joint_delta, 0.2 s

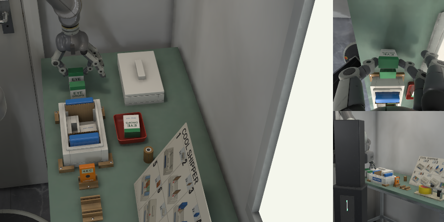R joints -51 49 -44 118 46 43 -10, 520 107 102, 2 -1 -100, 84 -54 2, 49, tips 0 -37 175, 30 94 176, 0 34 178, -30 95 176. Torso joints 873. Base. Camera -331 -1225 1394, 51 51 -69, 74 -67 4

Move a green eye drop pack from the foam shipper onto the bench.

R503508510504523479499486t500508498i500500500m500489497r500500500 B500500500
